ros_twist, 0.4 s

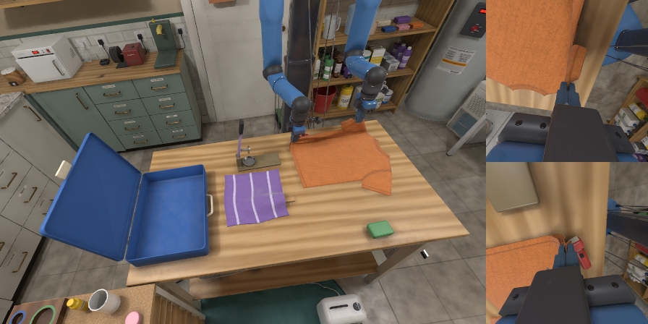R 384 -164 61, -17 0 -99, -99 0 17, 5. L 370 154 109, -1 0 -100, -100 0 1, 3. Base. Camera 1157 -458 837, -66 2 -75, 13 99 -8

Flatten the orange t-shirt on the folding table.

right_twist: {linear: {x: 0.016, y: -0.002, z: -0.009}, angular: {x: 0.02, y: 0.18, z: 0.00}}
right_gripper: {position: 0.006}
left_twist: {linear: {x: 0.080, y: -0.003, z: 0.000}, angular: {x: 0.01, y: 0.11, z: 0.00}}
left_gripper: {position: 0.000}
cmd_vel: {linear: {x: 0.000, y: 0.000}, angular: {z: 0.000}}
